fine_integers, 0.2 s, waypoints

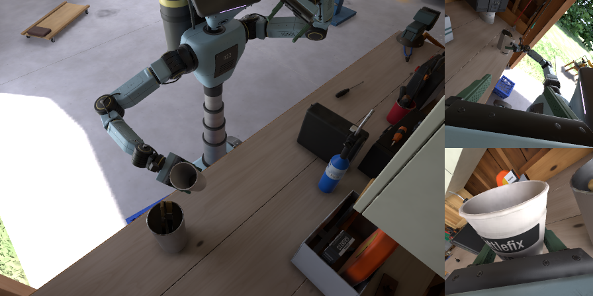R 463 -484 185, 87 43 -24, 31 -85 -42, 78. L 358 38 533, -6 -84 -54, -93 -16 34, 110. Camera 932 -762 1066, -46 41 -79, 66 75 0
46259,-48438,18534,-21181,-119,-14945,7826,35794,3829,53278,18073,-12626,6229,11000

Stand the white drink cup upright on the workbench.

46154,-48163,14763,-22401,-2562,-16557,7263,35798,3832,53272,18072,-12623,6230,11000
